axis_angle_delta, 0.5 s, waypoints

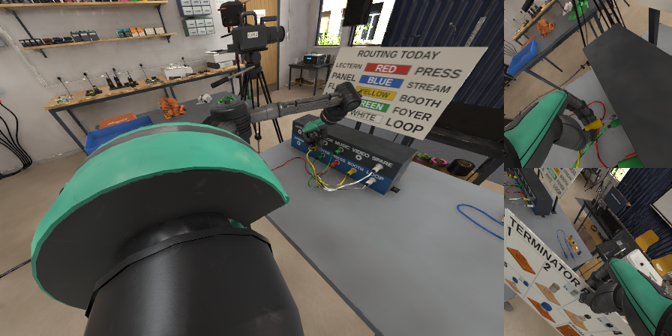R 582 -330 372, -6 0 -100, 71 70 -4, 0, tips 16 40 125, 21 53 126, 4 51 123, -13 47 122, -27 49 108. L 478 528 108, 7 -10 -99, 32 -94 12, 9, tips 14 -33 125, 24 -56 126, 6 -58 125, -10 -42 56, -22 -41 51. Base. Head 69 37. Camera 72 81 479, 23 74 -63, 93 -36 -9

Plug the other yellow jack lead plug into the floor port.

right position: 0.0 0.0 0.1; rotation: -0.58 0.67 0.46 0.3; thumb: -0.1 3.3 -1.7; index: -0.3 -2.4 -1.3; middle: 0.0 -0.7 -0.4; ring: 0.1 -0.5 -0.3
left position: 0.5 0.1 -0.1; rotation: 0.56 -0.80 -0.22 0.1; gripper: 0.0; thumb: 0.3 -2.2 -0.9; index: -0.2 1.1 -0.4; middle: -0.1 0.9 -0.5; ring: 0.0 0.1 0.1; little: 0.1 0.1 0.1
head: -0.1 0.0
